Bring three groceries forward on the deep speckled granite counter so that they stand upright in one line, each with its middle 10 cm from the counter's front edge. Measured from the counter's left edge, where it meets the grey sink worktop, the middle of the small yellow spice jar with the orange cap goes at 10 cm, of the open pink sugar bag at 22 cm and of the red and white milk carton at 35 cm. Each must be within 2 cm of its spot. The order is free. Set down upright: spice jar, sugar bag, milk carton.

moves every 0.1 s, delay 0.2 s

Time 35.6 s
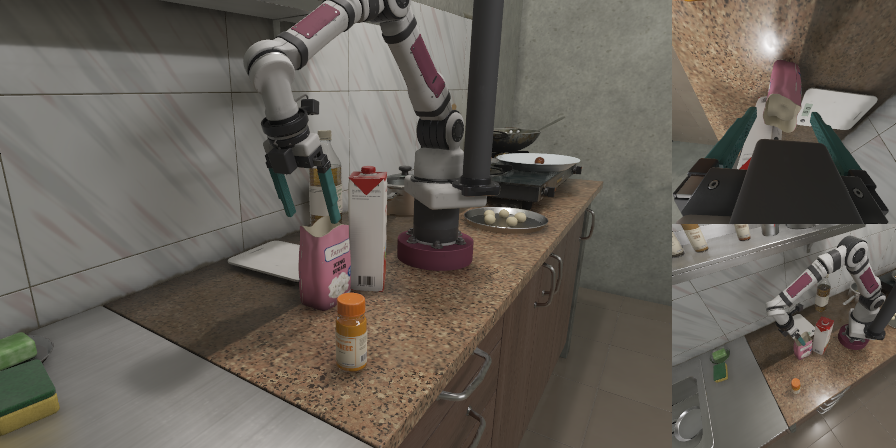C516 R493553432520593532416500554080

R508531510
R508532511
R508531510
R507529509
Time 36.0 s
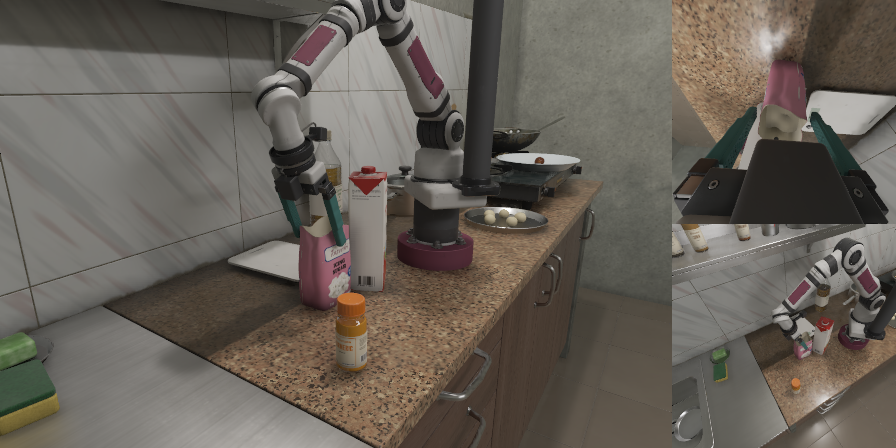C516 R496566437522593531418500557080

R506524508
R504517506
R502509503
hold
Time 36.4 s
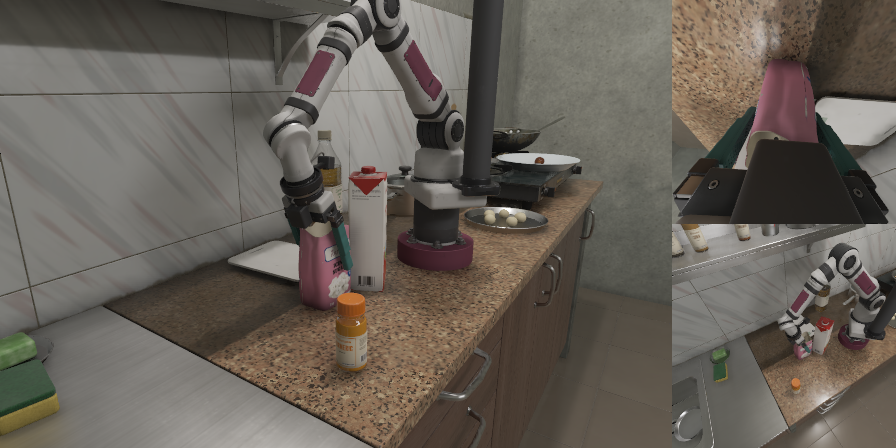C516 R499577440522593531418500557080

hold
R500499499500500500460
R500500500500500500460
R500500500500500500460
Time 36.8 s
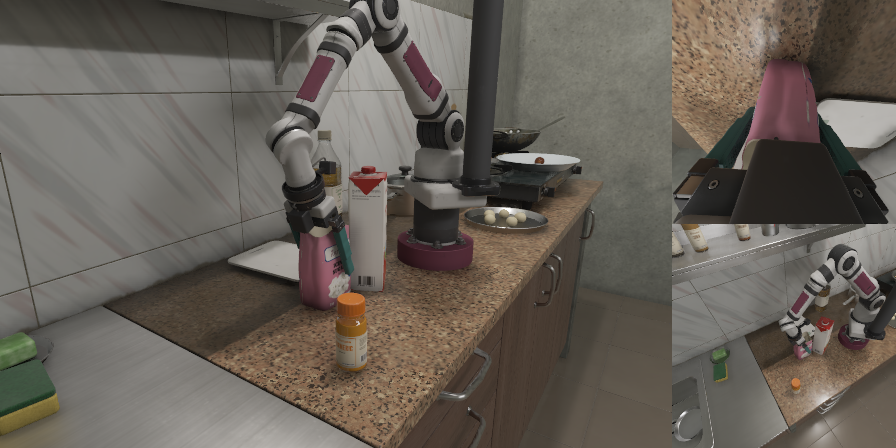C516 R499577440521593531418500557079

R500500500500500500460
R500500500500500501490
R500500500500500501490
R500500500500500501490
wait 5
